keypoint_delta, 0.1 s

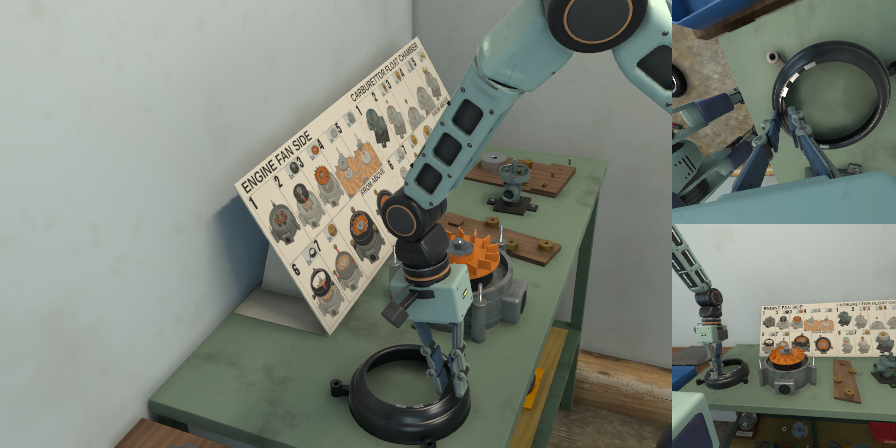R 120 747 828, 17 98 -8, -89 19 42, 16. Base. Camera 807, -3 50 87, 100 6 0

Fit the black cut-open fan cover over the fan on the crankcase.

R500496500486504507514498493 B500500500
